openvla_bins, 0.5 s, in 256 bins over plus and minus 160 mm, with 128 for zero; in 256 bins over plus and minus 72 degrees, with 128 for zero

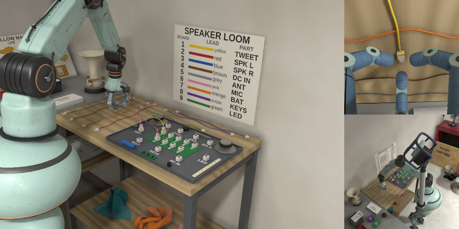R -265 -37 1543, -7 90 44, -96 5 -26, 26, tips 0 -21 132, 18 11 132, -18 11 133. Base. Camera 603, 2 -92 -39

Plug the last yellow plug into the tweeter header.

128 135 132 129 121 125 46 128 128 128 128 128 128 128 128 128 128 128 128
